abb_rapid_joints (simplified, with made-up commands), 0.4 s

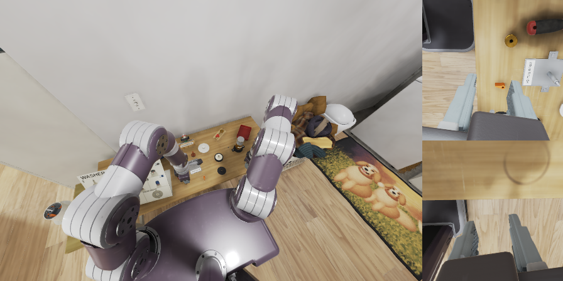R joints 45 50 28 105 -1 -3 -53, 280 -406 118, 1 0 -100, 17 -99 0, 41. L joints -36 28 44 97 0 11 117, 322 -7 189, 1 0 -100, 99 -17 1, 41. Torso joints 870. Base. Camera 10 -32 955, 53 -21 -82, -37 -93 0
T_ROB_R: MoveAbsJ [44.6,49.7,28.2,105.0,-1.3,-3.4,-52.8], v10, fine, tool0;
T_ROB_R: g_MoveTo 40.6;
T_ROB_L: MoveAbsJ [-36.4,27.8,43.6,97.5,0.0,10.6,116.5], v10, fine, tool0;
T_ROB_L: g_MoveTo 40.5;
Set_torso [869.8];
Set_base [0.0,0.0,0.0];

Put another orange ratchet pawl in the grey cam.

T_ROB_R: MoveAbsJ [44.4,49.6,28.3,105.2,-0.8,-3.6,-53.1], v200, fine, tool0;
T_ROB_L: MoveAbsJ [-36.2,27.7,43.7,97.6,0.3,10.4,116.1], v200, fine, tool0;
Set_base [-2.2,-64.6,0.0];
